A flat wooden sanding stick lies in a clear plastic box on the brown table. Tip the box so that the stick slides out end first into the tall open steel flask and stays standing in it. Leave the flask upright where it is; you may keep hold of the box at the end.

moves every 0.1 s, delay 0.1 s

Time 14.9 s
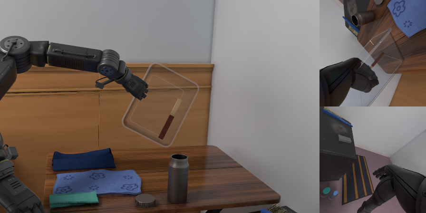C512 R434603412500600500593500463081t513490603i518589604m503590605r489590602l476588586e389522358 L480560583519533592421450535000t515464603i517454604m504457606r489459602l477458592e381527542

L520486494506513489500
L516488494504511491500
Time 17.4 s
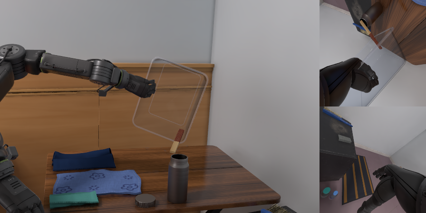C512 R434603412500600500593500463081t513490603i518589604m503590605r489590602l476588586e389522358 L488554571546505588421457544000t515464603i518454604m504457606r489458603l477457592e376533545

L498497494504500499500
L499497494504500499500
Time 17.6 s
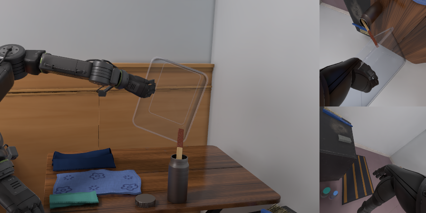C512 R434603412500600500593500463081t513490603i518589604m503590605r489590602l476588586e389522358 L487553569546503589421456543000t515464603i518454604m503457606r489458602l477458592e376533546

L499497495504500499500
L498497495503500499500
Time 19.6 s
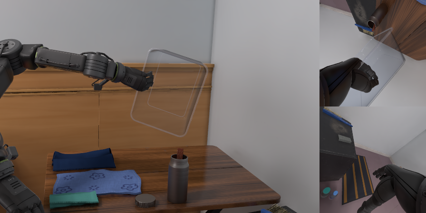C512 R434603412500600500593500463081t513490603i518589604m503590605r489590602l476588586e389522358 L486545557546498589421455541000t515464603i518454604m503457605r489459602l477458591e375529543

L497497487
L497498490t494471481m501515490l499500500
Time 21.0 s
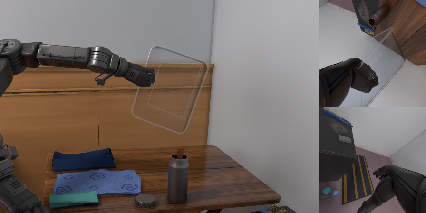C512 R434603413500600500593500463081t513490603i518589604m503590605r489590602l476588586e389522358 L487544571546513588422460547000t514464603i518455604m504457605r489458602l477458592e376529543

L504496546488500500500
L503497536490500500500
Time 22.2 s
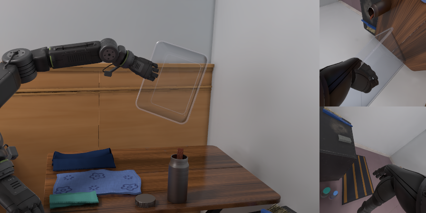C512 R434603412500600500593500463081t513490603i518589604m503590605r489590602l476588586e389522358 L490544589546528585422467553000t514464603i518455604m504457605r489458602l477458592e382536546

hold
hold
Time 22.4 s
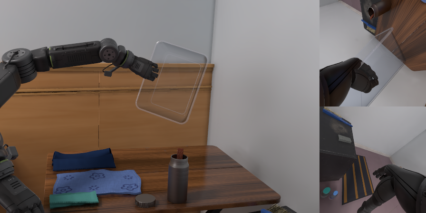C512 R434603412500600500593500463081t513490603i518589604m503590605r489590602l476588586e389522358 L490544589546528585422467553000t514464603i518455604m504457605r489458602l477458592e382536546

hold
hold
hold
hold
hold
hold
hold
hold
hold
hold
hold
hold
hold
hold
hold
hold
hold
hold
hold
hold
hold
Lt495471482m501516489l501501499
hold
hold
hold
hold
hold
hold
Ll500499500
hold
hold
hold
hold
hold
hold
hold
hold
hold
hold
hold
hold
hold
hold
hold
hold
hold
hold
hold
hold
hold
hold
hold
hold
hold
hold
hold
hold
hold
hold
hold
hold
hold
hold
hold
hold
hold
hold
hold
hold
hold
hold
hold
hold
hold
hold
hold
hold
hold
hold
hold
hold
Li498519489r501505498
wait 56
Lm501516488r502506497
hold
hold
Lr500505498
hold
hold
Lr501506497
done
